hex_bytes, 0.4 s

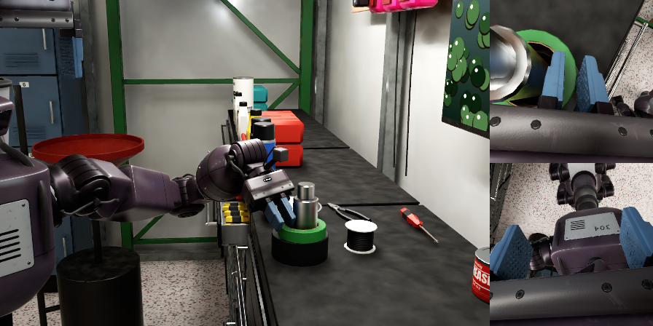R -264 39 626, 0 100 0, -70 0 -72, 94. L 78 362 956, 42 62 -66, -90 16 -41, 17. Camera 451, 0 24 97, 100 0 0

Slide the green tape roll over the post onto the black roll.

8008008008008008000008208037D7800800800AA1
